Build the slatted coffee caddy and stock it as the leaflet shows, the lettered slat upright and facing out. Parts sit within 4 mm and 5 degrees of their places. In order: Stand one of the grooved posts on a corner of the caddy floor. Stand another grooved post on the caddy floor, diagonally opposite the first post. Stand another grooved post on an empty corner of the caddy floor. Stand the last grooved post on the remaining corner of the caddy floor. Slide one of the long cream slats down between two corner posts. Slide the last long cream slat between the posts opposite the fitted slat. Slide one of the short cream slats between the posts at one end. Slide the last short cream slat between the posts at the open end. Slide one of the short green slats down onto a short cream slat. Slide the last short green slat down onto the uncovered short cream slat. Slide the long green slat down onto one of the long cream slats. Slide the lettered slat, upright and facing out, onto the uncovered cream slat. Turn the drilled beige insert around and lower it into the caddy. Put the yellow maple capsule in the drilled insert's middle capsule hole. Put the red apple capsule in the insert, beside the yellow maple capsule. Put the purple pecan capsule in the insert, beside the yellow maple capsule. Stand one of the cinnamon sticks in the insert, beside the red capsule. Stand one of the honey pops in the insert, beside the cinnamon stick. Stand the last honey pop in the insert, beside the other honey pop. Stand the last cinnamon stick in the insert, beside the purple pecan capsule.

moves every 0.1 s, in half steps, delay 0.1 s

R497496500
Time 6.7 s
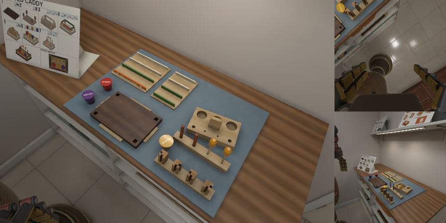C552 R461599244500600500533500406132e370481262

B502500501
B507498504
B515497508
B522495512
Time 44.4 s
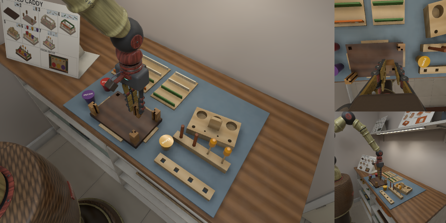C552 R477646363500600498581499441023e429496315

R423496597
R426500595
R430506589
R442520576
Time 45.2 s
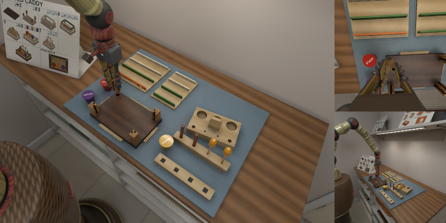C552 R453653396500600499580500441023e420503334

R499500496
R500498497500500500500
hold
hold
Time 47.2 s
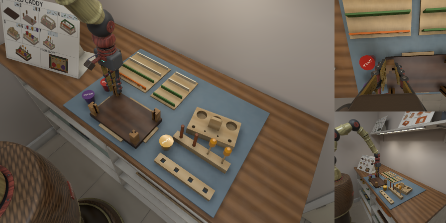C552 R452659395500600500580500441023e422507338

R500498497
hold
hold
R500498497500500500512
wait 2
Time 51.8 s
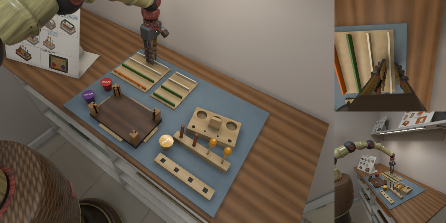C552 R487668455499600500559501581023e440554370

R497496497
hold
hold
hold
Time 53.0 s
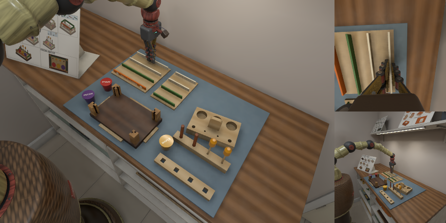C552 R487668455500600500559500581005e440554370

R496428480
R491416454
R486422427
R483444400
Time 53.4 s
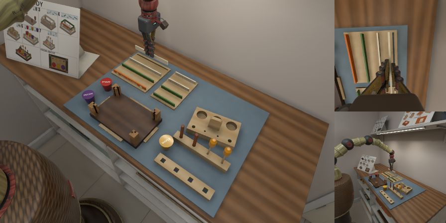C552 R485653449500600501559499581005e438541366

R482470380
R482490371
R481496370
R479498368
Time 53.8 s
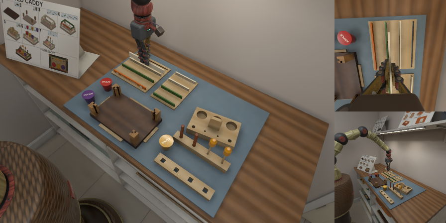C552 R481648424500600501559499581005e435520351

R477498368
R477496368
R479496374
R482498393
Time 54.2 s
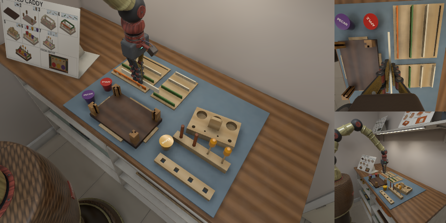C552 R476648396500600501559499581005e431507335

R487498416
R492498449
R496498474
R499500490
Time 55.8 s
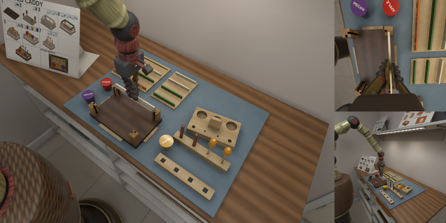C552 R473652380500600500559501581005e430503327

hold
hold
hold
R497506497
R497520497
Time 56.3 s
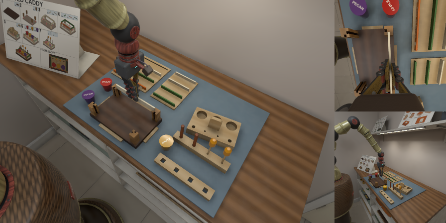C552 R474653380500600500559500581005e430503327

R500536497
R500544497
R500538497
R499524499
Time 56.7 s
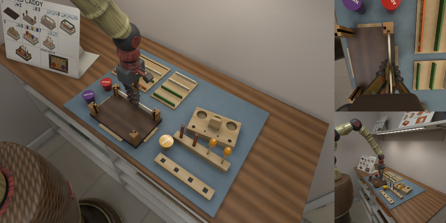C552 R474661380499600499559501581005e433507330

R497508497
hold
hold
hold
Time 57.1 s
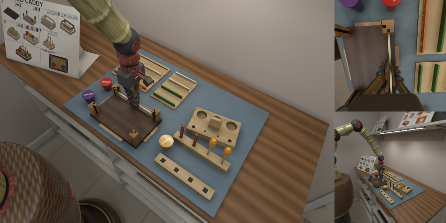C552 R473664380500600500559500581005e434509332

hold
hold
R500498497500500500512
hold
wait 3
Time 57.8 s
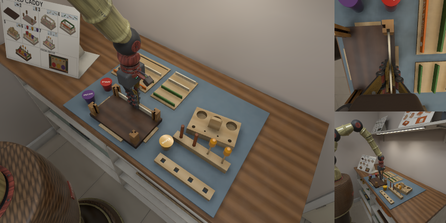C552 R474664380500600500559501581005e434509332

hold
hold
hold
R497490497
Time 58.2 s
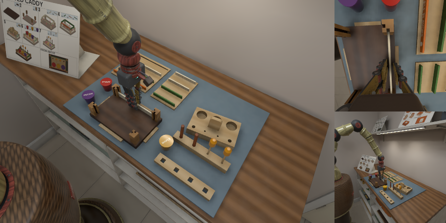C552 R474664380500600500559501581018e434510332

R499482499
R500472497
R500466497
R501470507
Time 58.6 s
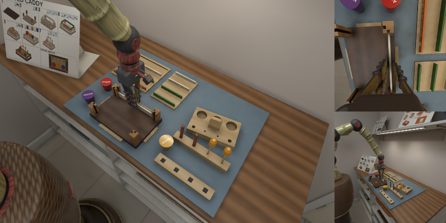C552 R473661380500600500559501581018e433508331

R500484521
R503494546
R504498571
R506496597
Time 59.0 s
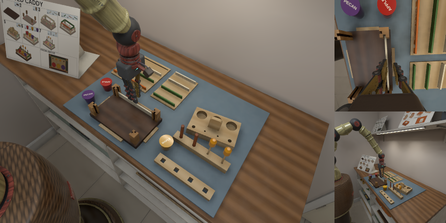C552 R474658385500600500559501581018e432508332

R506496612
R507496619501500499503
R508496621
R507496619
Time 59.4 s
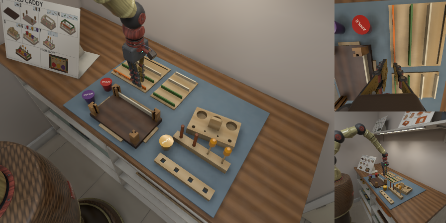C552 R476658409500600499559501581018e433516345

R507496617
R507496604
R505496584
R504498555
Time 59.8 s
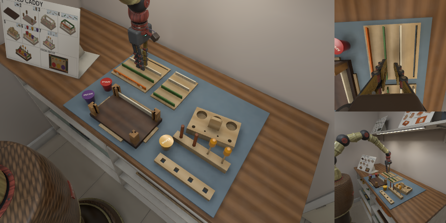C552 R478658435500600498559501581021e435530358

R501502528
R499504508
R500500500
hold
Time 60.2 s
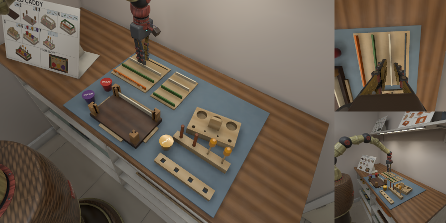C552 R478659444500600499559501581021e435536363

hold
hold
R500504497
R500514497
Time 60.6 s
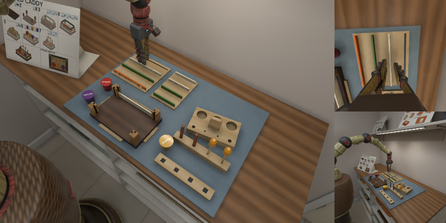C552 R478659444500600500559500581021e435536363

R499528496
R499538496
R499532496
R500518497500500500479
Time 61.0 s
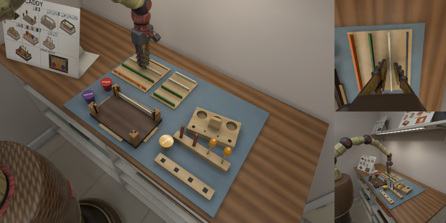C552 R478667444500600499559501581021e436540365

hold
R499498496
hold
hold
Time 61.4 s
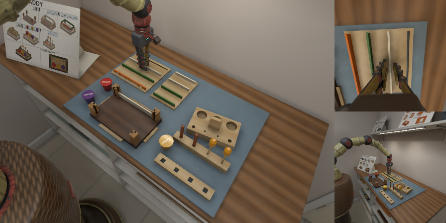C552 R478669444500600499559501581014e436541365

hold
hold
hold
hold
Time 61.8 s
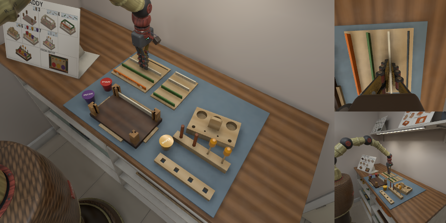C552 R478669444500600499559501581005e436541365

hold
hold
R497488497
R499476496
R498450491
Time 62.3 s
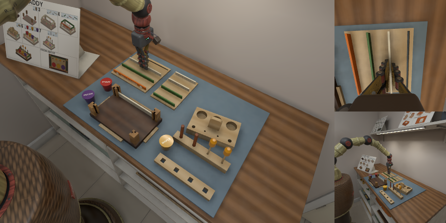C552 R478668444500600499559501581005e436541365

R496426480
R489414454
R480422427
R475446399
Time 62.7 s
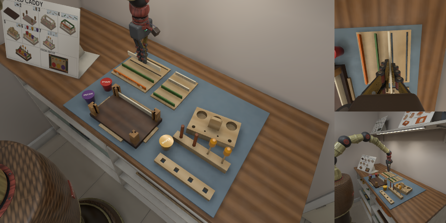C552 R477655439500600500559500581005e434530359

R470470379499500501500
R468488371
R468494371
R468498371
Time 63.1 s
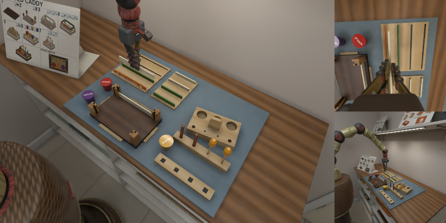C552 R471647415500600501559499581005e429512343

R467498369
R465498368
R467498369
R468498371
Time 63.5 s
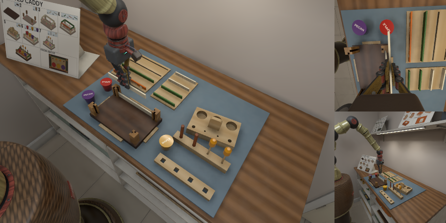C552 R464647388500600501559499581005e424501327

R469498375
R472498394
R478498415
R486500445
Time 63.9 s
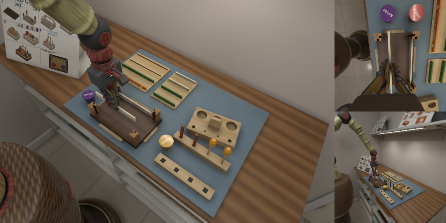C552 R457647362500600501559499581005e418493313

R493500474
R499500490
R500500497
hold
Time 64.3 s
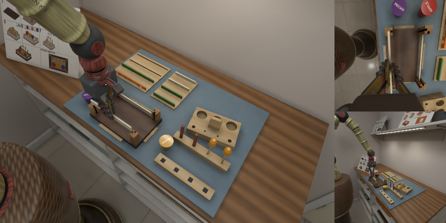C552 R455648355500600500559500581005e417492309

R499498496
hold
hold
R500504497
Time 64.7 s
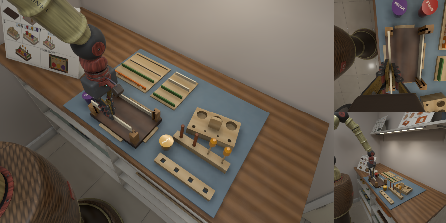C552 R455648355500600500559500581005e417492309

R501512499
R501512499
R499508499
R497506497
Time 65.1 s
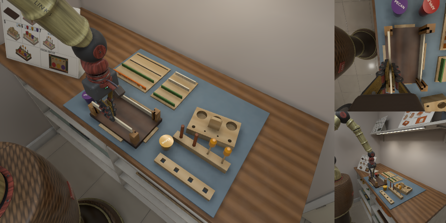C552 R456650355500600499559501581005e418494311

R498510494
hold
hold
hold
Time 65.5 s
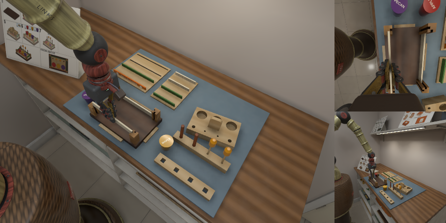C552 R456652355499600501559500580005e419494311

R497494497
R497486497
R497478497
R499478496
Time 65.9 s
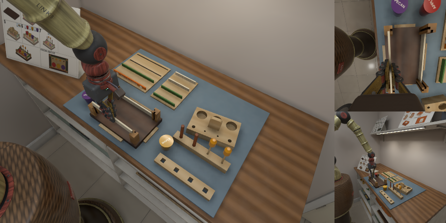C552 R456651355500600500559500581005e418494311

hold
R500494497
hold
hold
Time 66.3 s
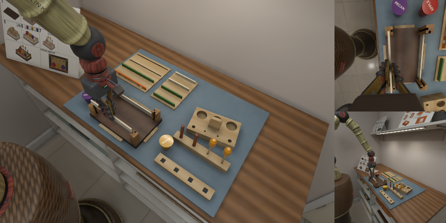C552 R455649355500600500559500581005e417493310

R500500497499500499500
R500502497499498496500
R499504499499498496500
R497504497
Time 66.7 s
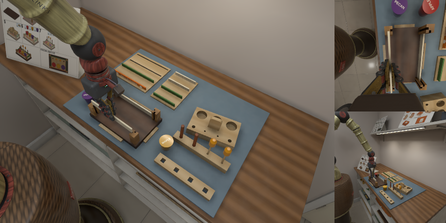C552 R456649355501600499559500581005e417493310

R499506496
R500506497
R500508497
R499510499
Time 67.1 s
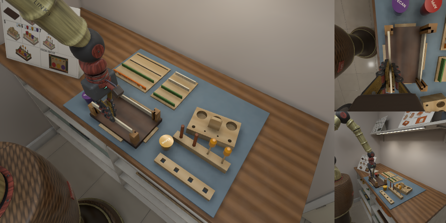C552 R456651355502600498558500581005e418494311

R497506497
hold
hold
hold
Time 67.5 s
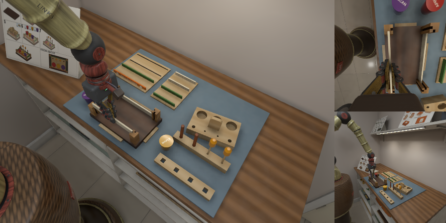C552 R456653355502600498558500581005e419495312

hold
R500502497
R500510497
R500522497
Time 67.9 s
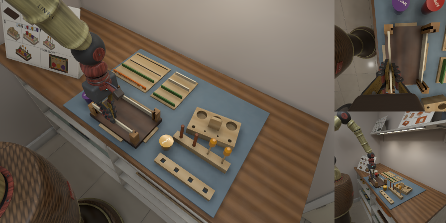C552 R456654355502600498558500581005e419495313

R499532499
R499538499
R500536497
R500526497
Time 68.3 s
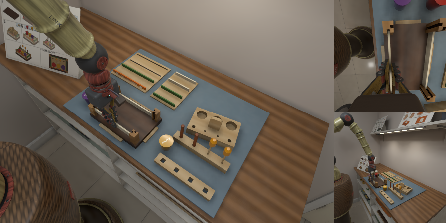C552 R456661355502600498558501581005e422499317

R500514497
R497506497
hold
hold
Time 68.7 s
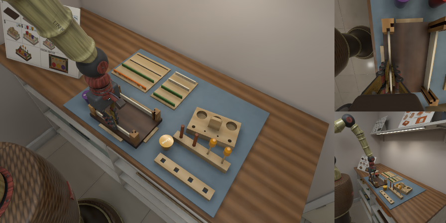C552 R456664355503600498559500581005e424501319

R499504496499500501512
hold
hold
hold
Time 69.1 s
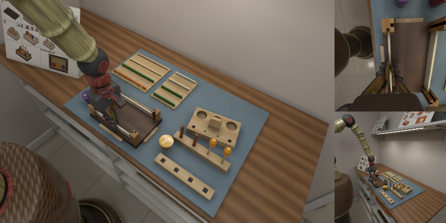C552 R456664355502600498559501581005e424501319

hold
hold
hold
hold
hold
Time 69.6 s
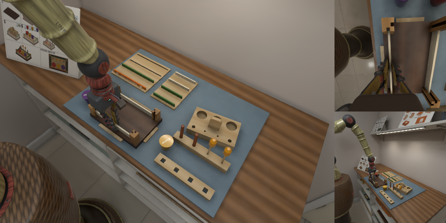C552 R456665355502600498559501581015e424502320

R497496497
R497492497
R497484497
R500470497
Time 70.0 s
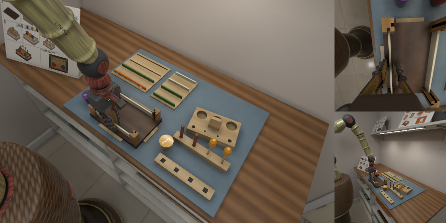C552 R456664355502600498559501581018e424501320

R500458497
R505458503
R513472512
R530488527
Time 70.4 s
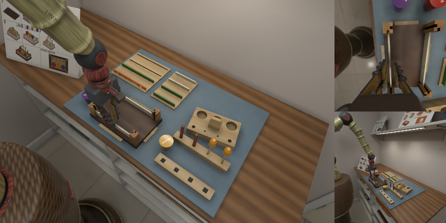C552 R456656356502600498559500581018e421497315

R548496548501500501500
R566498565
R578498575
R584496580
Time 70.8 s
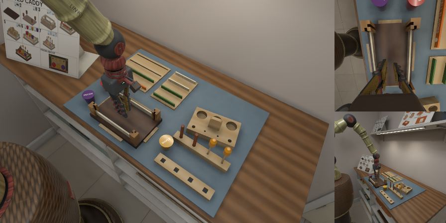C552 R468656367501600498559501581018e426500321

R584496580
R584496583503500500503
R584494583
R584496583
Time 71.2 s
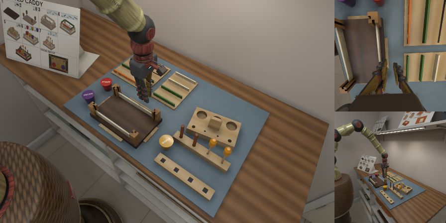C552 R487656386500600498559502581018e437509331

R584496583
R584496583
R584496583
R583498581504502499500
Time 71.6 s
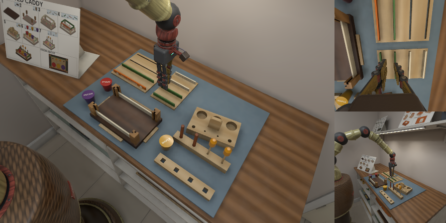C552 R506656405500600498558502581021e447522341

R582498577
R572498569
R558502556
R538506536
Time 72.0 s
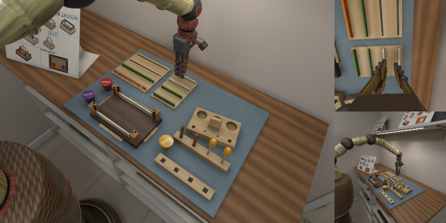C552 R523657422499600499559501581021e457540351

R519510518
R505506506
hold
hold
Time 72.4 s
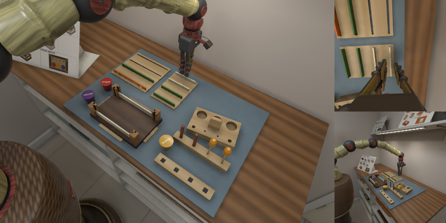C552 R527659426500600499559501581021e460549354

R500504497
R500516497
R499530499
R499536499
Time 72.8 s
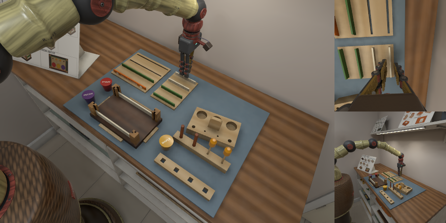C552 R527662426500600500559500581021e460550354

R497532497
R499518496500500500479
hold
hold
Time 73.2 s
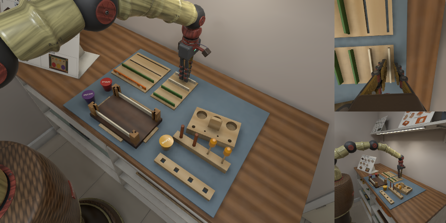C552 R527669426500600499559501581021e461554355

R497496497
hold
hold
hold
